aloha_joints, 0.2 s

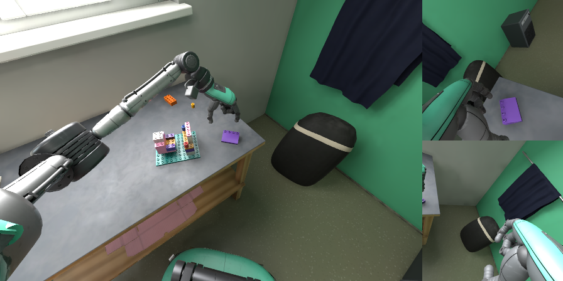R joints 63 113 -17 138 103 -72 41, 380 -298 355, 1 0 -100, 100 0 1, 28, tips 16 17 107, 16 76 108, 7 43 74, -10 40 66, -22 40 59. L joints 66 29 -49 79 81 -77 -43, 580 75 98, -5 0 -100, -22 98 1, 51, tips 15 -2 125, 15 -92 126, 6 -44 74, -10 -40 66, -21 -39 59. Torso joints 172. Base. Head 12 40. Camera 175 18 506, 59 16 -79, 20 -98 -5
[1.159, 0.507, -0.849, 1.374, 1.414, -1.336, -0.743, 0.53, 0.015, -0.002, 0.125, 0.015, -0.092, 0.126, 0.006, -0.044, 0.074, -0.010, -0.040, 0.066, -0.021, -0.039, 0.059, 1.092, 1.968, -0.295, 2.415, 1.795, -1.249, 0.708, 0.29, 0.016, 0.017, 0.107, 0.016, 0.076, 0.108, 0.007, 0.043, 0.074, -0.010, 0.040, 0.066, -0.022, 0.040, 0.059, 0.172, 0.000, 0.000, 0.000, 0.210, 0.697]

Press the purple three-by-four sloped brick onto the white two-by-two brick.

[1.192, 0.404, -0.884, 1.225, 1.443, -1.372, -0.976, 0.53, 0.015, -0.002, 0.125, 0.015, -0.093, 0.125, 0.007, -0.044, 0.074, -0.010, -0.040, 0.066, -0.021, -0.039, 0.059, 1.092, 1.968, -0.295, 2.415, 1.795, -1.248, 0.708, 0.29, 0.015, 0.017, 0.107, 0.016, 0.076, 0.108, 0.007, 0.043, 0.074, -0.010, 0.040, 0.066, -0.022, 0.040, 0.059, 0.172, 0.000, 0.000, 0.000, 0.210, 0.697]
